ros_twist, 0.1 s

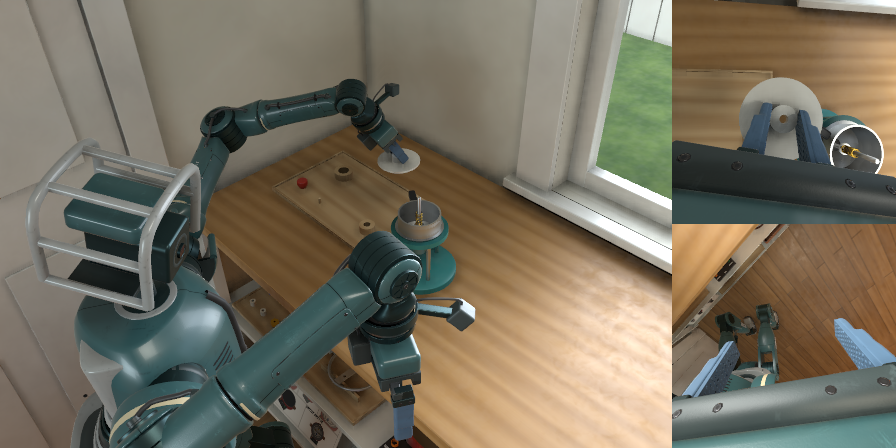R 352 -326 391, 0 0 -100, 0 -100 0, 110. L 573 414 236, 51 13 -85, 26 -97 1, 29. Base. Camera 231 -828 1079, 11 77 -63, 98 -20 -7

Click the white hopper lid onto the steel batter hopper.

right_twist: {linear: {x: 0.000, y: 0.000, z: 0.000}, angular: {x: 0.00, y: 0.00, z: 0.00}}
right_gripper: {position: 0.110}
left_twist: {linear: {x: 0.013, y: -0.238, z: 0.016}, angular: {x: 0.00, y: 0.00, z: -0.29}}
left_gripper: {position: 0.000}
cmd_vel: {linear: {x: 0.000, y: 0.000}, angular: {z: 0.00}}
